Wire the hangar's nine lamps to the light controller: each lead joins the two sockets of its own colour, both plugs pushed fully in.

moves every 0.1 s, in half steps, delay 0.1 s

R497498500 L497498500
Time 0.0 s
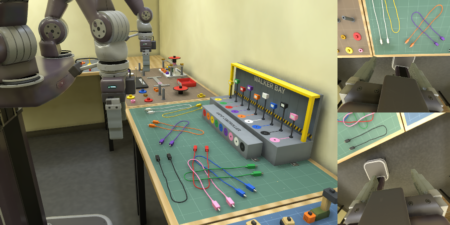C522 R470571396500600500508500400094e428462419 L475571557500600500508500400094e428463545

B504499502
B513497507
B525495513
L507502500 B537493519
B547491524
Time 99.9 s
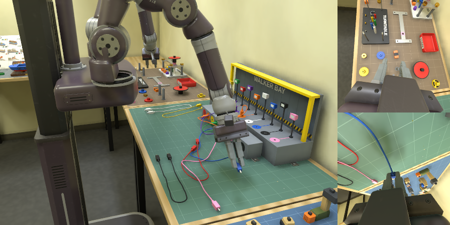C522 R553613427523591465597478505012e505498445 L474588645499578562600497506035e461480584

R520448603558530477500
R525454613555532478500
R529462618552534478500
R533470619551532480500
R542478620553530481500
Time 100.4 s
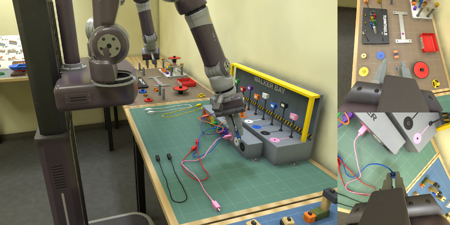C522 R559601456537593502586466462012e501488450 L475588645499578562600497506035e461480584

R549486618556528483500
R560496606561524487500e551520524
R567506592562520488500e561538514
R568514560556514490500e559552500
R561518528546510494500e551558487 Le502500501
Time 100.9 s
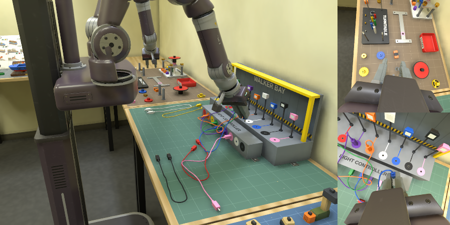C522 R575600484552578536570486430012e514495455 L475588645499578562600497506035e461480584

R548516505532506496500
R536512491517502497500
R520508489
R506502495503502500500
R501498498
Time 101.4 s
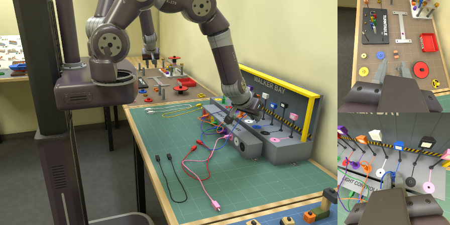C522 R585604485555568549568499426012e520503452 L475588645499578562600497506035e461479584

hold
hold
hold
R500500503501498498500
R503502507504498498500
R501508506
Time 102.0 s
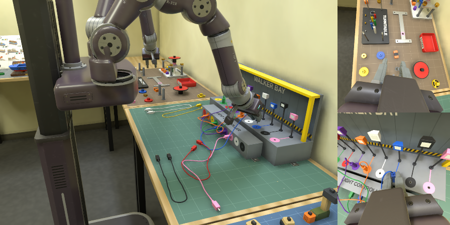C522 R585604486555567550568499426012e521504452 L475588645499578562600497506035e461479584

R499512502503500500500
R498514499
R498516496
R498516496
R498518499
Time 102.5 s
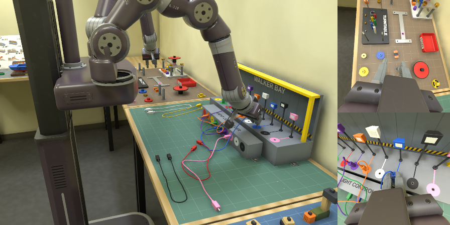C522 R585608486555566551568500426012e522508452 L475588645499578562600497506035e461479584

R498522499
R498530499
R498532499
hold
hold
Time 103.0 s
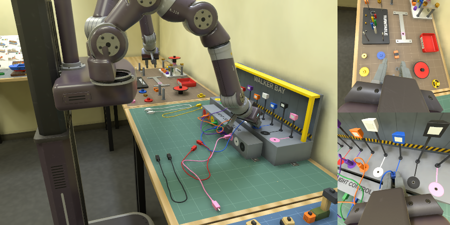C522 R585611486556564552568500426012e523511452 L474588645499578562600496506035e461480584

hold
R498508499
R497500498496500502512
R497498498
hold
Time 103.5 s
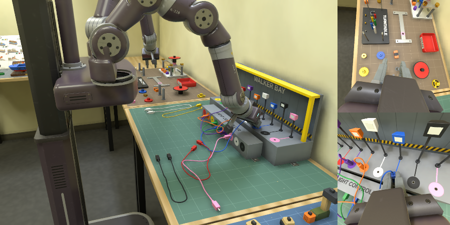C522 R585611486556565551568499426024e523510452 L475588645499578562600497506035e461480584

R495496497499500502500
R493494495
R486482488
R475466480499498502500
R463442479492490501500
